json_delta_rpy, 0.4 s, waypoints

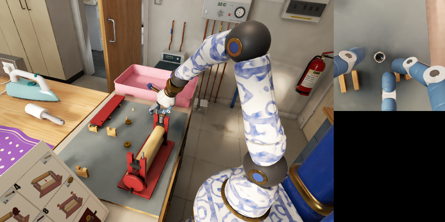R 341 -432 64, 27 -35 -89, -79 -61 0, 27, tips 0 -42 146, 10 6 146, -10 6 146. Base. Camera 390 320 621, -9 -80 -60, -100 6 8

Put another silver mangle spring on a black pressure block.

{"arm": {"position": {"x": 7.3, "y": -5.4, "z": -24.7}, "rotation": {"roll": -0.1, "pitch": -0.1, "yaw": 0.0}, "thumb": {"thumb_x": 0.0, "thumb_y": -0.1, "thumb_z": 0.0}, "index": {"index_x": 0.0, "index_y": 0.1, "index_z": 0.0}, "middle": {"middle_x": -0.1, "middle_y": 0.0, "middle_z": 0.0}}}
